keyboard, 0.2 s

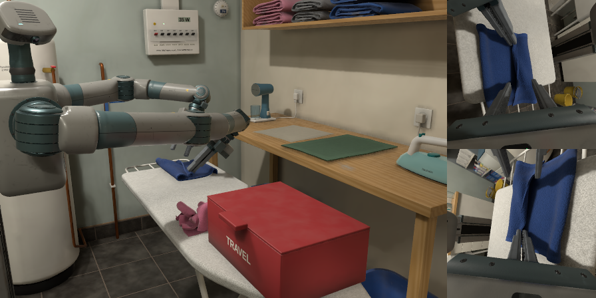R -128 462 1456, -70 70 -11, 64 70 33, 4. L -185 422 1590, -35 82 -46, -75 -54 -39, 57. Base. Camera 1369, 0 25 97, 100 2 0

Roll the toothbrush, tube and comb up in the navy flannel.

R> z2 L> a5 r4 s6 i3 l5 z8
